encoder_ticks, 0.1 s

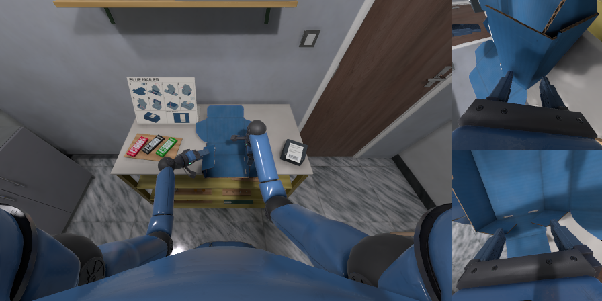R joints -11 23 87 0 -104 100, 582 -122 909, 11 2 -99, 99 2 11, 94. L joints 7 5 89 52 -61 -1, 595 123 886, 60 -62 -51, -1 63 -77, 57. Torso joints 713. Base. Head 0 55. Camera 100 0 1628, 57 0 -82, 0 -100 0
1928,2309,3036,2050,870,3180,94,2124,2100,3057,2635,1358,2031,57,713,0,0,2048,2048,2674

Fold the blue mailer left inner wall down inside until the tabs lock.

1930,2308,3034,2035,872,3173,94,2123,2103,3051,2628,1363,2033,56,713,0,0,2048,2049,2674
